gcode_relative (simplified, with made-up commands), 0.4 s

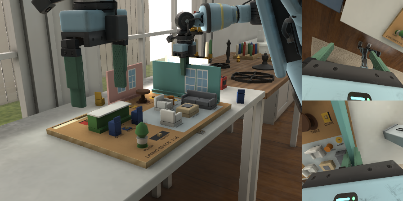R 504 -417 127, 0 -1 -100, -21 -98 1, 10. L 385 376 269, 0 1 -100, 0 -100 -1, 110. Base. Camera 119 770 393, 40 -87 -30, -91 -41 -3

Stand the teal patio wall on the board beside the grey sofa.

T1 G91 G1 X0.3 Y-0.2 Z-4.0 A0.0 B0.0 C0.0 S6.6
